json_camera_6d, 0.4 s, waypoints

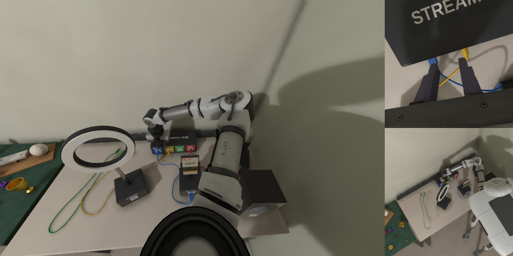R -174 106 733, 1 67 74, 100 0 -1, 30. Base. Camera 685, 0 -72 -70
{"arm": {"position": [-0.174, 0.106, 0.733], "rotation": [0.012, -0.739, 0.674, 1.000, 0.004, -0.014], "gripper": 0.030}, "base": [0.000, 0.000, 0.000]}

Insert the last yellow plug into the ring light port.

{"arm": {"position": [-0.309, 0.102, 0.735], "rotation": [0.345, -0.705, 0.620, 0.939, 0.251, -0.237], "gripper": 0.030}, "base": [0.000, 0.000, 0.000]}
